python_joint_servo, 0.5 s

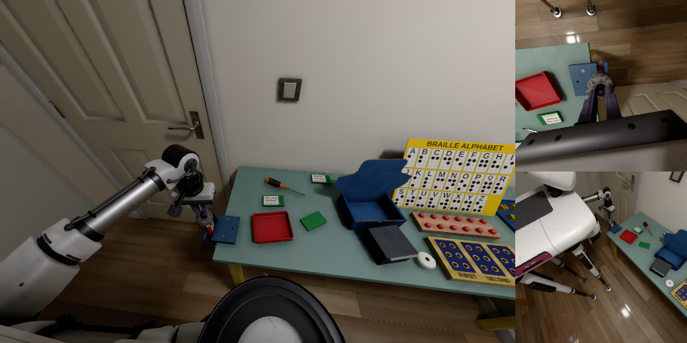R joints -105 93 84 127 -96 -93 -34, 527 247 162, 0 0 -100, -19 98 0, 15. Torso joints 639. Base. Camera 251 14 654, 70 12 -70, 17 -99 0
arm.servo_j([-1.826, 1.624, 1.464, 2.224, -1.681, -1.626, -0.598])
arm.gripper.move(0.015)
torso.move(0.639)
base.move(0.000, 0.000, 0.000)

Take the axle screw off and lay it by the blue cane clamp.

arm.servo_j([-1.820, 1.575, 1.439, 2.223, -1.658, -1.676, 0.519])
